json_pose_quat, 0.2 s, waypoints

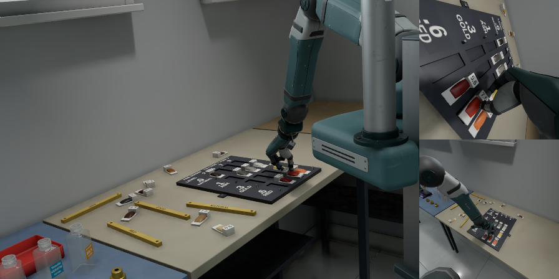R 648 -9 34, 10 -42 -90, 81 56 -17, 6, tips 15 32 125, 16 61 125, 7 44 65. Base. Camera -740 707 582, 92 -30 -26, -34 -93 -11
{"arm": {"position": [0.648, -0.009, 0.034], "rotation": [0.141, 0.436, 0.872, -0.169], "gripper": 0.006, "thumb": [0.015, 0.032, 0.125], "index": [0.016, 0.061, 0.125], "middle": [0.007, 0.044, 0.065]}, "base": [0.000, 0.000, 0.000]}

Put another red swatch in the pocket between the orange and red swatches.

{"arm": {"position": [0.647, -0.008, 0.033], "rotation": [0.179, 0.444, 0.866, -0.148], "gripper": 0.000, "thumb": [0.016, 0.039, 0.123], "index": [0.016, 0.056, 0.124]}}
